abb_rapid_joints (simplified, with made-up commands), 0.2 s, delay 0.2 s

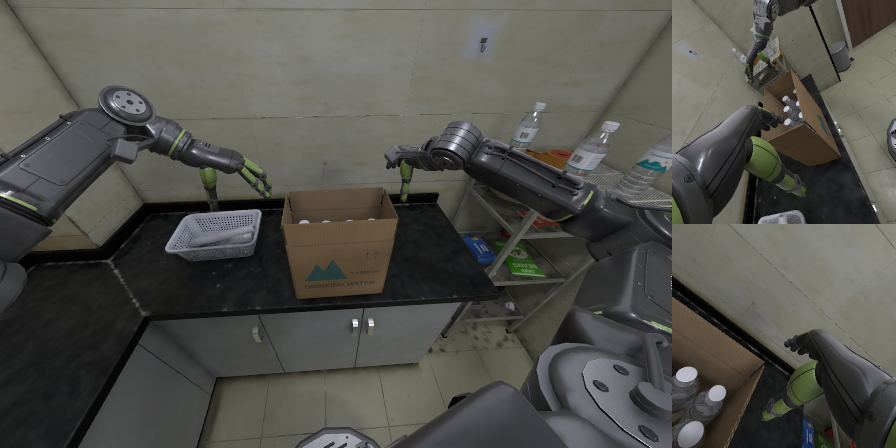R joints 77 77 -61 113 52 -69 52, 528 -400 1138, 30 -7 -95, 92 -23 30, 96, tips 15 -12 123, 21 105 124, 4 106 125, -12 107 122, -27 101 104. L joints 96 12 -74 48 122 -84 -60, 562 -6 1162, -2 -14 -99, 15 98 -14, 96, tips 15 12 123, 21 -104 125, 4 -106 126, -13 -107 122, -27 -101 104. Torso joints 466. Base. Head -23 41. Camera 102 -36 1444, 70 -30 -65, -40 -92 0
T_ROB_R: MoveAbsJ [76.5,77.3,-61.0,113.4,51.9,-69.1,52.0], v10, fine, tool0;
T_ROB_R: g_MoveTo 96.0;
T_ROB_R: Set_thumb [14.7,-12.2,123.0];
T_ROB_R: Set_index [20.8,105.2,124.4];
T_ROB_R: Set_middle [4.0,106.2,125.3];
T_ROB_R: Set_ring [-12.4,107.0,121.8];
T_ROB_R: Set_little [-27.5,101.1,104.0];
T_ROB_L: MoveAbsJ [95.8,12.4,-74.2,47.8,122.3,-84.2,-60.0], v10, fine, tool0;
T_ROB_L: g_MoveTo 96.0;
T_ROB_L: Set_thumb [14.9,12.2,123.0];
T_ROB_L: Set_index [21.1,-104.4,124.7];
T_ROB_L: Set_middle [4.2,-106.1,125.6];
T_ROB_L: Set_ring [-12.7,-106.7,121.6];
T_ROB_L: Set_little [-27.3,-101.1,104.0];
Set_torso [466.3];
Set_base [0.0,0.0,0.0];
Set_head [-23.4,40.6];

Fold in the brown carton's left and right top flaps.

T_ROB_R: Set_thumb [14.8,-12.0,123.3];
T_ROB_R: Set_index [21.4,105.3,124.3];
T_ROB_R: Set_middle [3.9,106.4,125.3];
T_ROB_R: Set_ring [-12.8,107.3,121.7];
T_ROB_R: Set_little [-27.9,103.7,102.5];
T_ROB_L: MoveAbsJ [93.3,13.3,-74.2,49.9,121.2,-82.3,-60.5], v150, fine, tool0;
T_ROB_L: Set_thumb [15.0,12.2,123.1];
T_ROB_L: Set_index [21.1,-106.3,124.6];
T_ROB_L: Set_middle [4.1,-106.0,125.3];
T_ROB_L: Set_ring [-12.7,-106.9,121.5];
T_ROB_L: Set_little [-28.0,-104.3,101.8];
Set_head [-23.3,40.6];
